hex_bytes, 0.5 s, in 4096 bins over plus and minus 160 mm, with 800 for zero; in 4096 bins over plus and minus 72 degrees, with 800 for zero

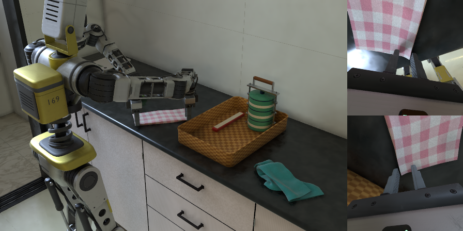R 45 939 1685, 0 100 0, -16 0 99, 28. L -191 940 1647, 0 100 0, 17 0 -99, 28. Base. Camera 962, -1 48 87, 100 2 0

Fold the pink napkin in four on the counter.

86F7C75B17F180C864BE47FE80B5BC7F4810866BF4800800800
